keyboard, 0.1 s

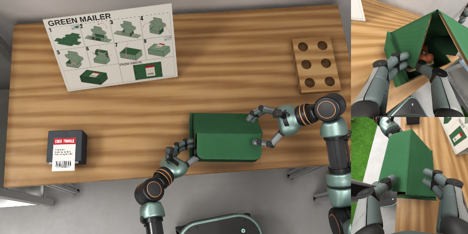R 242 1101 289, -73 68 -9, -9 4 100, 56, tips 0 -37 146, 12 36 147, -12 36 146. L 58 1202 263, 58 44 69, 81 -39 -43, 4, tips 0 11 146, 12 -9 147, -12 -11 148. Base. Camera 1322, 0 96 29, 100 0 0

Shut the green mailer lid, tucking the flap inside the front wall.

R> f2 s2 e1 L> x4 thumb 0 0 -1 middle 0 1 -1
